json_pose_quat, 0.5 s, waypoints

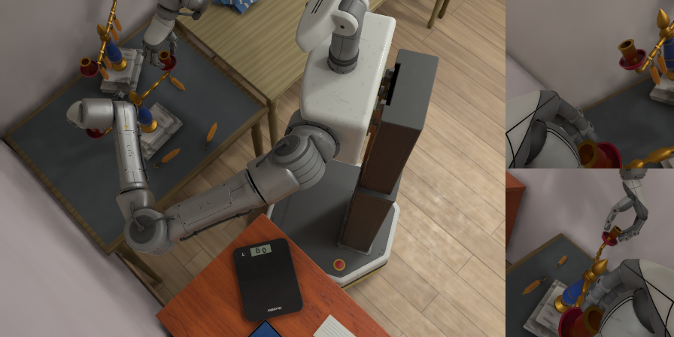R 605 -91 293, 0 -1 -100, 43 90 -1, 37, tips 14 24 134, 25 78 136, 6 77 135, -11 78 132. L 724 187 296, -1 0 -100, -97 26 1, 37, tips 14 -24 134, 25 -77 135, 7 -78 135, -11 -78 132. Base. Camera -29 705 1702, 17 -34 -92, -95 -31 -7
{"right": {"position": [0.605, -0.091, 0.293], "rotation": [0.001, 0.220, 0.976, -0.007], "gripper": 0.037, "thumb": [0.014, 0.024, 0.134], "index": [0.025, 0.078, 0.136], "middle": [0.006, 0.077, 0.135], "ring": [-0.011, 0.078, 0.132]}, "left": {"position": [0.724, 0.187, 0.296], "rotation": [0.004, 0.610, -0.792, 0.000], "gripper": 0.037, "thumb": [0.014, -0.024, 0.134], "index": [0.025, -0.077, 0.135], "middle": [0.007, -0.078, 0.135], "ring": [-0.011, -0.078, 0.132]}, "base": [0.000, 0.000, 0.000]}

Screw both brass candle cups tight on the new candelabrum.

{"right": {"position": [0.606, -0.091, 0.294], "rotation": [-0.001, -0.083, 0.997, 0.000], "gripper": 0.024, "thumb": [0.016, 0.032, 0.134], "index": [0.025, 0.074, 0.136], "middle": [0.007, 0.074, 0.136], "ring": [-0.011, 0.068, 0.132]}, "left": {"position": [0.725, 0.186, 0.295], "rotation": [-0.001, 0.814, -0.581, 0.001], "gripper": 0.024, "thumb": [0.015, -0.031, 0.134], "index": [0.025, -0.075, 0.135], "middle": [0.007, -0.068, 0.135], "ring": [-0.011, -0.068, 0.132]}}
